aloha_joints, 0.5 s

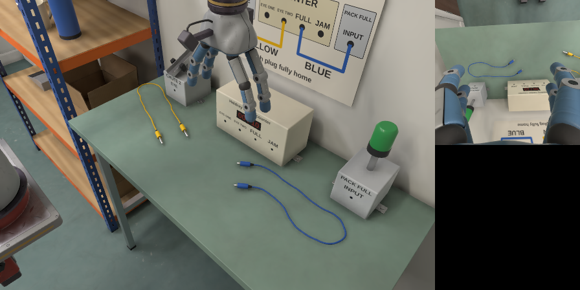R joints 36 15 98 0 67 -126, 686 -300 351, 0 0 -100, 0 100 0, 126, tips 18 -74 147, 18 74 147, -18 74 147, -18 -74 147. Torso joints 430. Camera 323 -662 693, 50 54 -68, 72 -69 -1
[0.630, 0.260, 1.703, -0.001, 1.177, -2.200, 1.00, 0.018, -0.074, 0.147, 0.018, 0.074, 0.147, -0.018, 0.074, 0.147, -0.018, -0.074, 0.147, 0.430]

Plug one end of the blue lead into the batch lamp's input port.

[0.630, 0.260, 1.703, 0.000, 1.178, -2.200, 1.00, 0.018, -0.074, 0.147, 0.018, 0.074, 0.147, -0.018, 0.074, 0.147, -0.018, -0.074, 0.147, 0.430]
